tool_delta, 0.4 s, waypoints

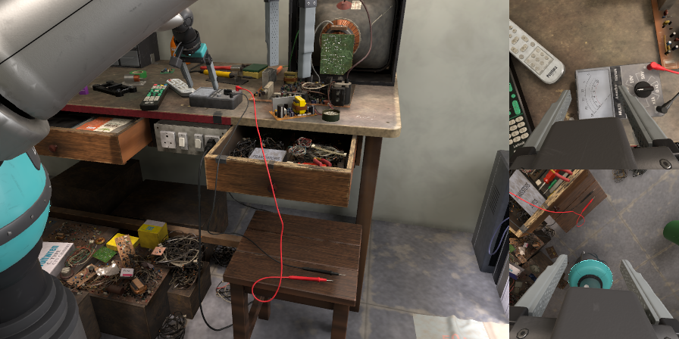R 49 148 637, 0 100 0, 48 0 -88, 80. L -164 330 1179, 13 88 45, 96 1 -29, 70. Camera 1108, -1 47 88, 100 2 0

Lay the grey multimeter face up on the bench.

R500500500 L489499441
